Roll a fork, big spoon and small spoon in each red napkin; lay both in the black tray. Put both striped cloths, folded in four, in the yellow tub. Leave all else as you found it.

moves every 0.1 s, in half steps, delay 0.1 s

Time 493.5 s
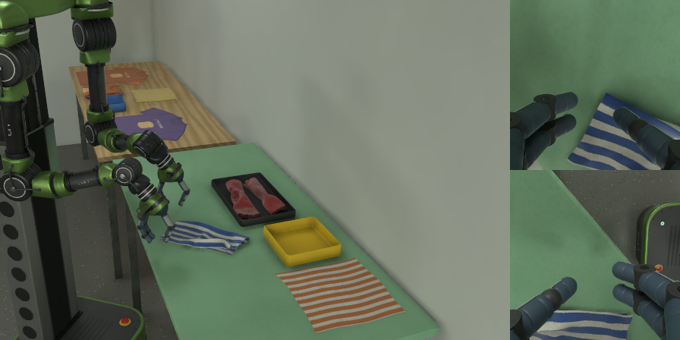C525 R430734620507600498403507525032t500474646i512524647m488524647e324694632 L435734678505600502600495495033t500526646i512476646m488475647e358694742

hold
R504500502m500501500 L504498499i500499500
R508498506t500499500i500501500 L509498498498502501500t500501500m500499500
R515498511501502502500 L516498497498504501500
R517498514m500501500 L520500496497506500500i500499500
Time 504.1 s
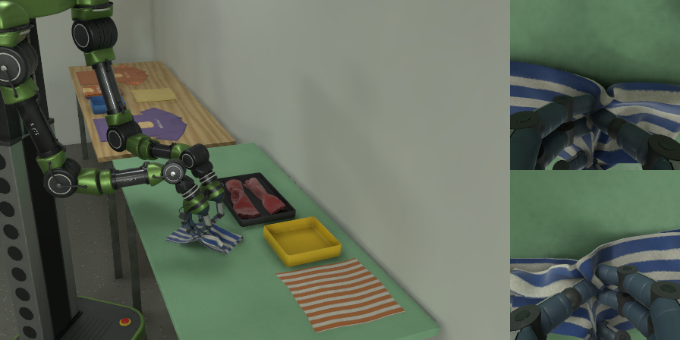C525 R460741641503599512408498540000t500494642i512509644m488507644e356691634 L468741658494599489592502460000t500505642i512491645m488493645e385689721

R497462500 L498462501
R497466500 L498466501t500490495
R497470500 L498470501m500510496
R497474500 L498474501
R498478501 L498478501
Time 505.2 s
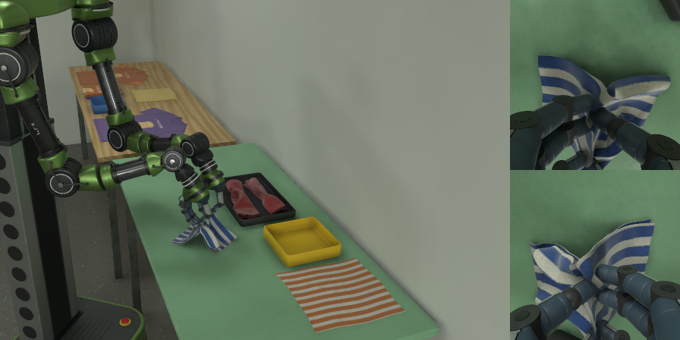C525 R460732641503599512408498540000t500494642i512509644m488507644e357690634 L468732658494599489592502460000t500505643i512491645m488493646e386689720

R497476500500502500500 L498476501
R497466500500504500500 L498466501500504500500
R497464500 L496464501
R497462500 L496462501
R496462501500502500500 L496460501500502500500
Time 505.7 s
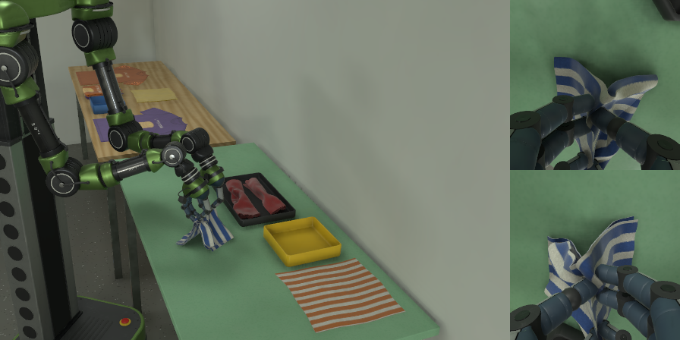C525 R460727641503599512409498541000t500494642i512509644m488508644e358690634 L468727658493599490591502459000t500505643i512491645m488493646e386689720

R497460503 L497460503
R495458504500502500500 L497458503
R495458504 L495458504500502500500
R495458504 L494458505
R494460505 L491460508
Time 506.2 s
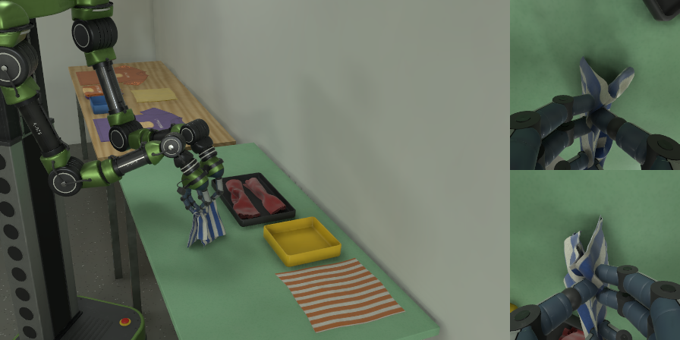C525 R459719642504599512409498542000t500494642i512509644m488508644e359690635 L468719658493599490591502458000t500505643i512491645m488493646e387688719

R491462508 L488462511500498500500
R485462516500496500500 L482462519500496500500
R479464524500492500500 L473464527500492500500
R471464533500490500500 L465466536500490500500
R466470537500488500500 L460468543500488500500
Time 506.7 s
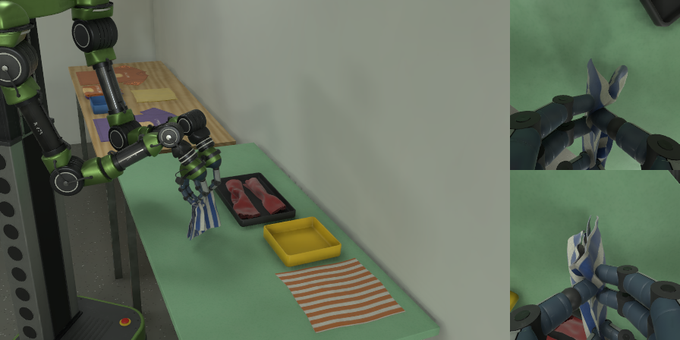C525 R457712644503599512408498540000t500494642i512509644m488508644e360689635 L465712661494599489592502460000t500505643i512491645m488493646e387689720

R465474542500488500500 L459474544500488500500
R465480542500490500500 L460480546500490500500
R466486540500490500500 L460488543500492500500
R469492538500492500500 L463490540500492500500
R469494535500492500500 L465494539
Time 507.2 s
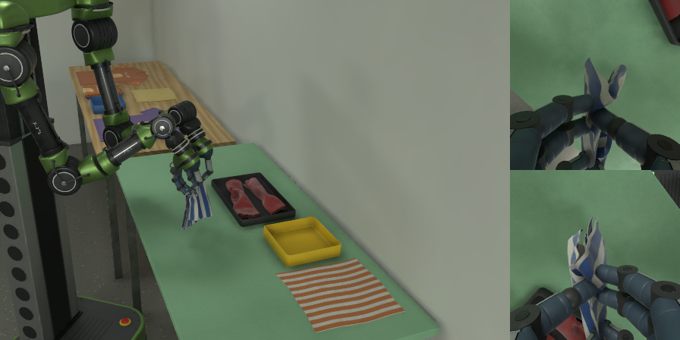C525 R451708652503599512406499533000t500494642i512509644m488508644e357690637 L457708670495599489594501467000t500505643i512491645m488493646e380691725

R469496535 L466494537501494502500
R471494533500494500500 L468496536501494502500
R472496532 L468496533
R473496529500496500500 L471496531500496500500
R474498528500496500500 L473496529500496500500
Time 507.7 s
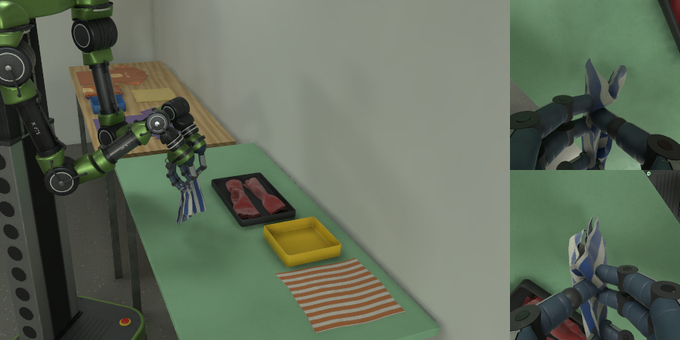C525 R446707659502599512404499530000t500494642i512509644m488508644e354691638 L451707677495599489595502470000t500505643i512491645m488493646e374693729

R476498527500496500500 L474498528500496500500
R477498525 L474498525500496500500
R477498523501496502500i500493497 L476498524
R479498521 L477498523500498500500
hold
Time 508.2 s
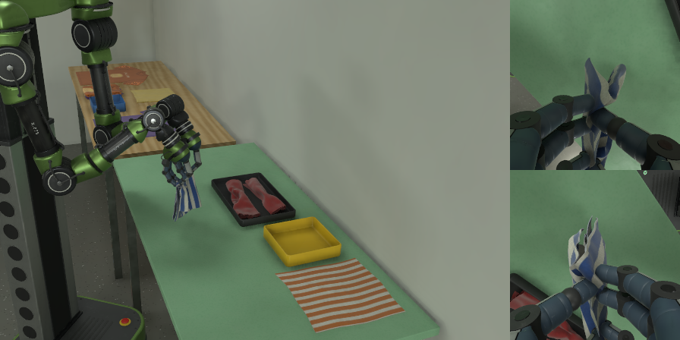C525 R442707664502599512404499527000t500494642i512509644m488508644e351691639 L447707682495599488596501473000t500505643i512491645m488493646e369693733

L489498509
hold
hold
hold
R497498500
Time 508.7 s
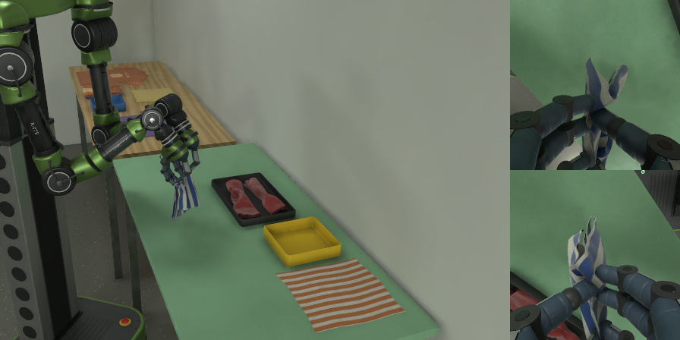C525 R440707666501599512404498527000t500494642i512509644m488508644e351692639 L445707684495599488596502473000t500505643i512491645m488493646e367694734

hold
hold
hold
hold
hold
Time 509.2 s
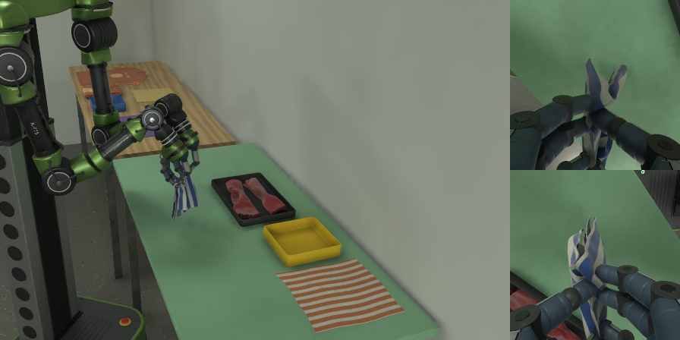C525 R440706666501599512404498527000t500494642i512509644m488508644e351692639 L445706684495599488596502473000t500505643i512491645m488493646e367694734

hold
hold
hold
R498500501
hold
hold
R498498501
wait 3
B501498502
B506491508
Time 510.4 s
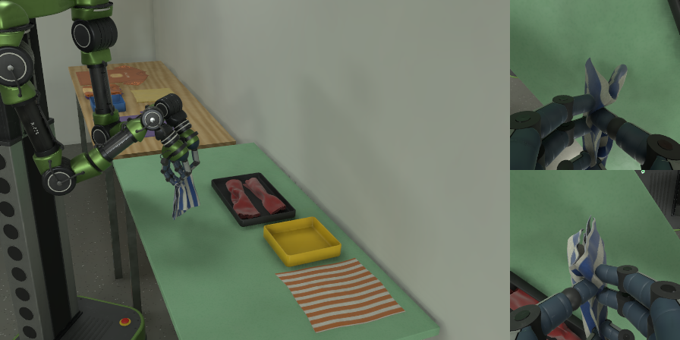C525 R440707666501599512404498527000t500494642i512509644m488507644e351692639 L445706684495599488596502473000t500505643i512491645m488493646e367694734

B514481516
L500500494 B523471526
B530462534
B536455540
B540450544
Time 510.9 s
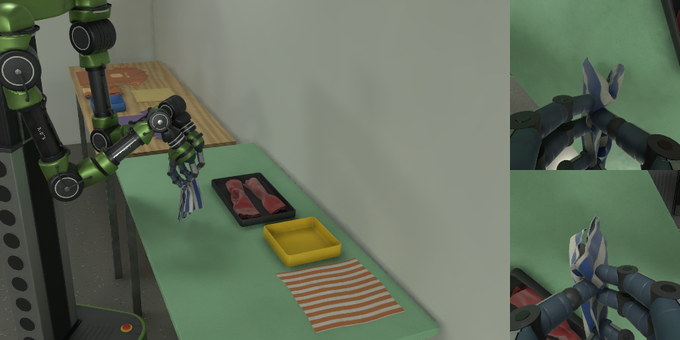C525 R448706661501599512402498519000t500494642i512509644m488507644e359692628 L451706679496599488598501481000t500505643i512491645m488493646e369694724

B542448546
B542448547
B540451545
B536456540
B530462534
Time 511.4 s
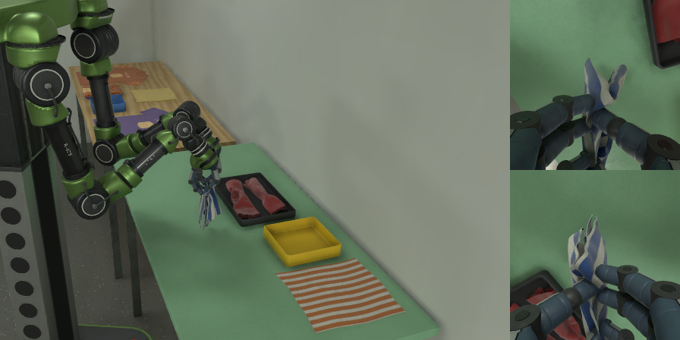C525 R466707650498599513400498502000t500494642i512509644m488507644e383692604 L467707668498599488600502497000t500504643i512491645m488493646e377694700

B523470526
B515480518
Rt500509496 B507491508
B503493506
B504485511
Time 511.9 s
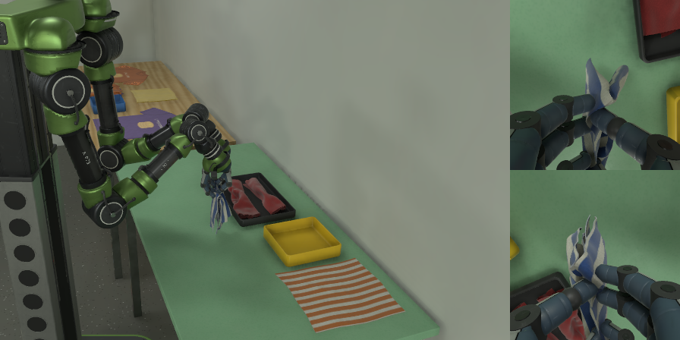C525 R474707646497599513400498495000t500494642i512509644m488508644e397692593 L473707664499599488600502504000t500504643i512491645m488493646e383694689

Rm500492497 B509472521
B515460530
B519449537
B521442542
B523438546
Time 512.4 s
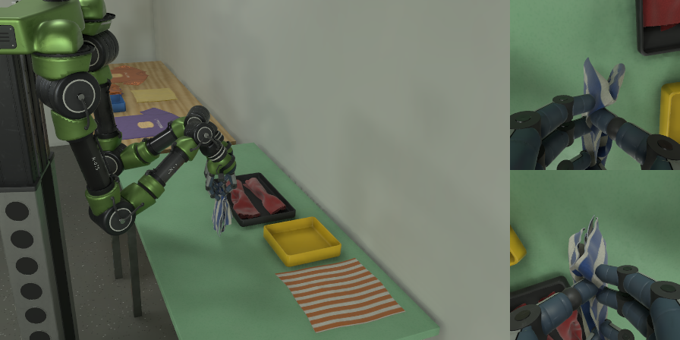C525 R480707640496599512401498486000t500494643i512509644m488507645e407692581 L477706658500599487599502514000t500504643i512491645m488493646e385694675

B524438547
B523440546
B521444543
B519450538
B515458531
